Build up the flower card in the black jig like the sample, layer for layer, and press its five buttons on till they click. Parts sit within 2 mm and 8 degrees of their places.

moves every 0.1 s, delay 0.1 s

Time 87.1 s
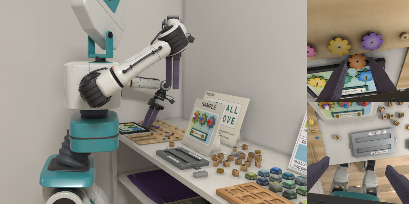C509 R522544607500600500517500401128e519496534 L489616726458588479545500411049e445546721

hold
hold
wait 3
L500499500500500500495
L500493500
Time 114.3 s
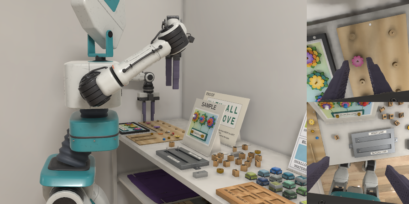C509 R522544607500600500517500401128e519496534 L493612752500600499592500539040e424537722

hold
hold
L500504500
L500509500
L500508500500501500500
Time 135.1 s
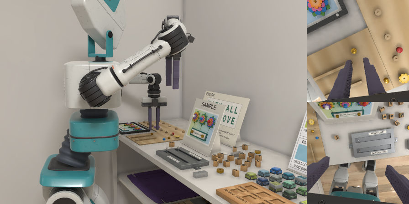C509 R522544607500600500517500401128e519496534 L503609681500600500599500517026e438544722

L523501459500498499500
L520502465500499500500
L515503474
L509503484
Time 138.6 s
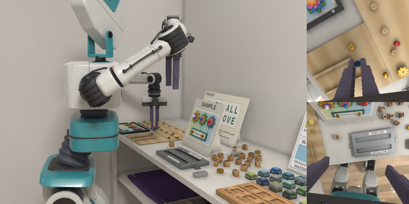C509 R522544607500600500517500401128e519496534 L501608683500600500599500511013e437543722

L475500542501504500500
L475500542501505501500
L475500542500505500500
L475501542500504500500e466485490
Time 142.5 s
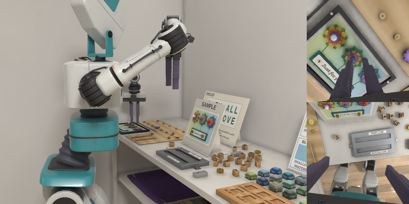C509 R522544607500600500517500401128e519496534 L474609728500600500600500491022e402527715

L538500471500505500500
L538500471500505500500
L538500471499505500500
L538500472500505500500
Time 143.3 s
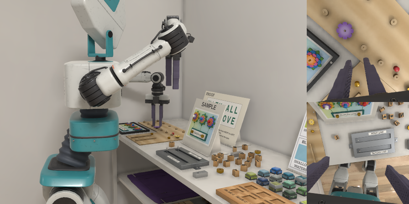C509 R522544607500600500517500401128e519496534 L508609704499600500597501477027e436543722

L534501474500505500500e540509492
L529501478500504500500
L521502485500503499500
L513504490500502499500
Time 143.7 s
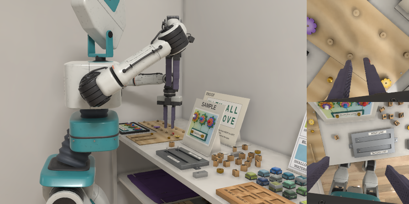C509 R522544607500600500517500401128e519496534 L524609693499600500595501470027e454547719

L506506495
L502506498
L500504500
hold
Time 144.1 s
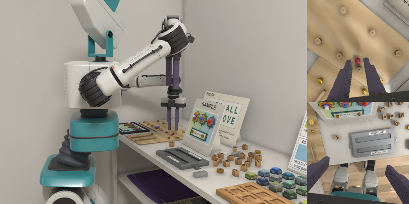C509 R522544607500600500517500401128e519496534 L528611690500600500595500468027e458549718

hold
hold
L500506500
L500512500
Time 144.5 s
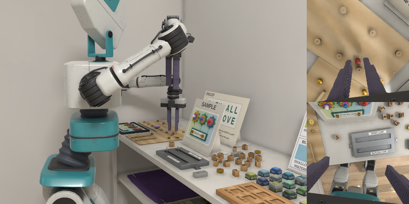C509 R522544607500600500517500401128e519496534 L528612690500600500595500468027e458549718

L500511500
L500507500
hold
hold
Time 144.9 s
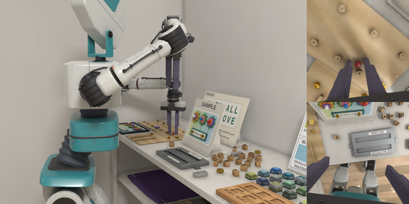C509 R522544607500600500517500401128e519496534 L527616690500600500595500468027e458550718

L500500500500500500473
hold
hold
hold
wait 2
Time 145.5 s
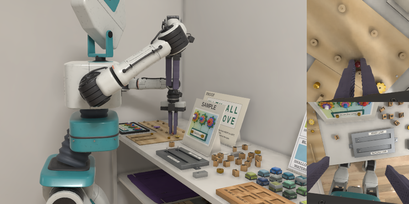C509 R522544607500600500517500401128e519496534 L527616690500600500595500468013e458551718

L500499500
L500493500
L499487501
L491485504500498500500
L482487509500496500500
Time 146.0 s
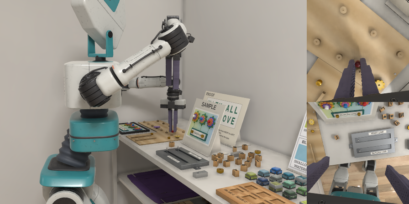C509 R522544607500600500517500401128e519496534 L527612690500600500595500468013e457550718

L472490516500494500500
L464493520499492500500
L461496522499491501500
L461499522500491501500
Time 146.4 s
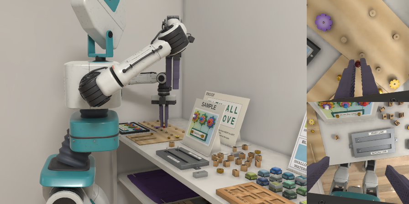C509 R522544607500600500517500401128e519496534 L513608698501600500598499479013e444545721

L461500522500491501500
L460500521500491501500
L460500522500491500500
L462501522500491500500
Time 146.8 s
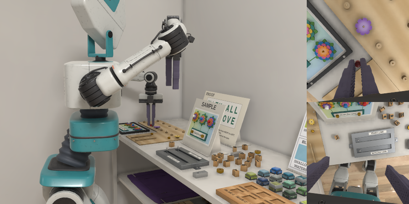C509 R522544607500600500517500401128e519496534 L495608707500600500600500492013e424537722

L465501519500492501500e464486491
L470502516500493501500e471490491
L478504512500495500500e481491492
L486505508500497500500e488491494
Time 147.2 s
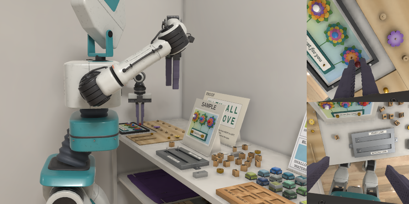C509 R522544607500600500517500401128e519495534 L481609715500600500600500504013e407530718

L493505504e497498498
L498505502
L501504500
hold
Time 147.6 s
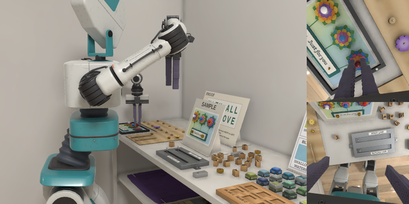C509 R522544607500600500517500401128e519495534 L478611716500600500600500506013e404528716

L500500500
hold
hold
L500501500
L500502500
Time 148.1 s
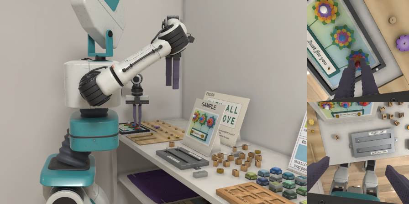C509 R522544607500600500517500401128e519495534 L478611716500600500600500506013e404528716

L500504500
L500506500
L500507500
L500506500
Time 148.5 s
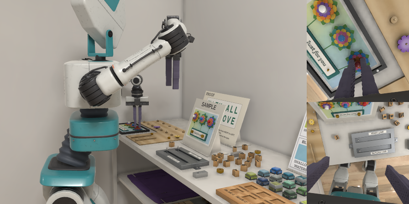C509 R522544607500600500517500401128e519495534 L478613716500600500600500506013e405528716

L500503500
L500501500
hold
hold
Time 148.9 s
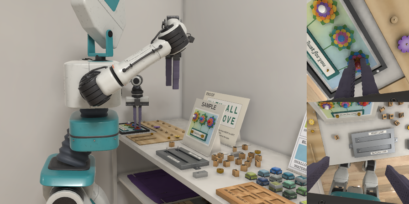C509 R522544607500600500517500401128e519495534 L478614716500600500600500506013e405528716

L500501500500499500510
L500501500500499500509
hold
hold
L500499500
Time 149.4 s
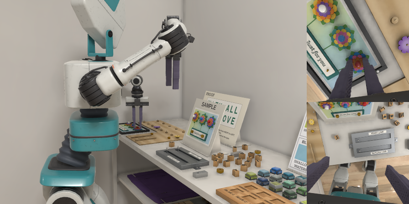C509 R522544607500600500517500401128e519495534 L478614716500600500600500507023e405528716

L500494500
L501489499
L505488492500497500500
L511491484500494500505
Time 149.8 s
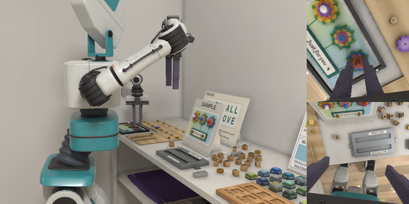C509 R522544607500600500517500401128e519495534 L478611716500600500600500507022e405528716

L519496475500490500500
L524499469499487500500
L526500466499486500500
L525500466500486500500
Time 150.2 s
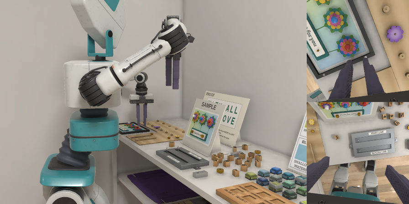C509 R522544607500600500517500401128e519495534 L486609706500600500598500521027e412531719

L523501468500488500500
L520502473500489500500
L514503481500492500500
L509503488500495500500
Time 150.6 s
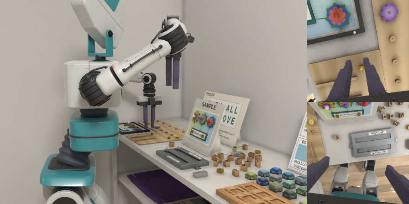C509 R522544607500600500517500401128e519495534 L496609692500600500592500540027e428539722

L505505494
L501506498
L500504500
hold
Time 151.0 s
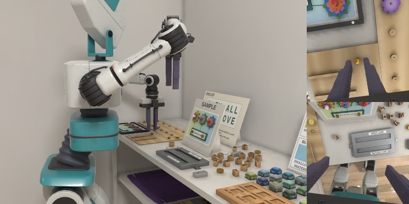C509 R522544607500600500517500401128e519495534 L499611689500600500590500544027e432541722

hold
hold
L500506499
L500512499
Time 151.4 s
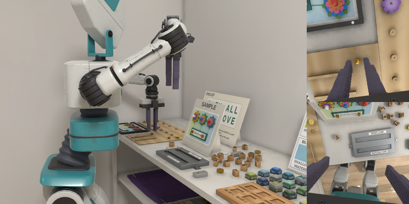C509 R522544607500600500517500401128e519495534 L499612689500600500590500544027e432541722

L500511500
L500507500
hold
hold
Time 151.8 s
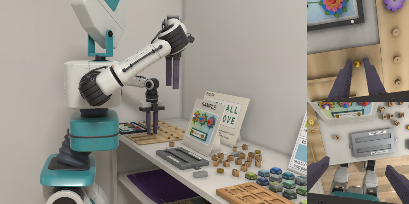C509 R522544607500600500517500401128e519495534 L499616689500600500590500544027e432542722

L500500500499499500473
hold
L500500500500500500500
hold
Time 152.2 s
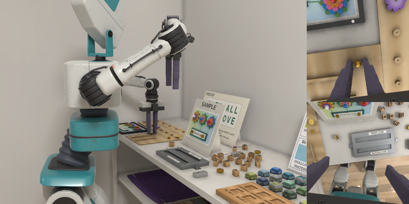C509 R522544607500600500517500401128e519495534 L499616689500600499590500545014e432541722

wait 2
L500499500
L500493500
L499487501
L492485508
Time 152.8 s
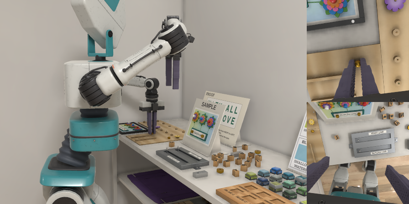C509 R522544607500600500517500401128e519495534 L499615689500600500590500544013e432541722

L483487517
L472490527
L464493533e450479492
L460496536e449477486
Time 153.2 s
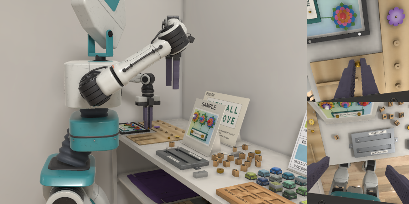C509 R522544607500600500517500401128e519495534 L492609696500600500590500544013e421535721

L460499537e453478483
L460500538
L461500537
L461501537
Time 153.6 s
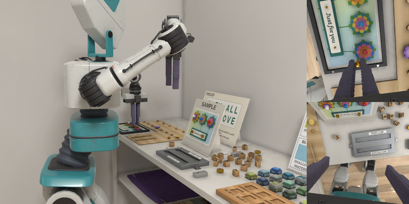C509 R522544607500600500517500401128e519496534 L474608712500600499590500544013e400525714

L461500536
L464501533e477494483
L470504528
L479507521
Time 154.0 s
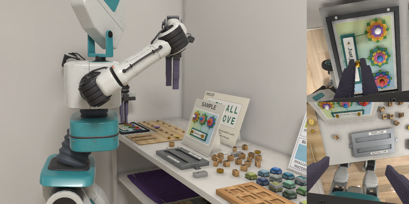C509 R522544607500600500517500401128e519496534 L456608728500600499590500544013e388520705

L486508514
L493508506
L498506502
L500504500
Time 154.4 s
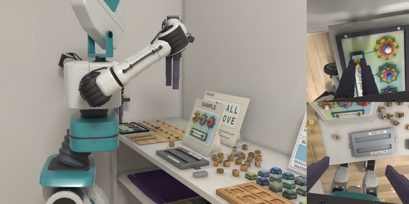C509 R522544607500600500517500401128e519496534 L449612734500600499590500544013e385520703

hold
hold
hold
hold
L501502499
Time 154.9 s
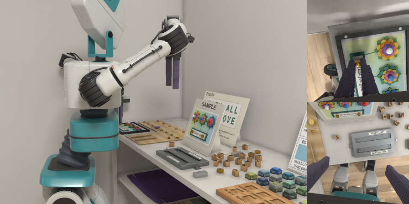C509 R522544607500600500517500401128e519496534 L449613734500600500590500544013e386520703

L501504499
L500505500
L500506500
L500507500
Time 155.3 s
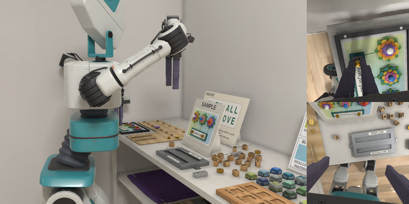C509 R522544607500600500517500401128e519496534 L449615734500600500590500544013e386520704

L500503500
L500501500
hold
hold
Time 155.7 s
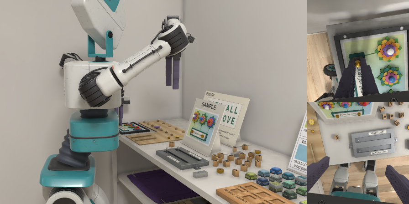C509 R522544607500600500517500401128e519496534 L449615734500600500590500544013e386520704

L500501500500500500510
L500501500500500500508
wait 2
L500499500
L500494500
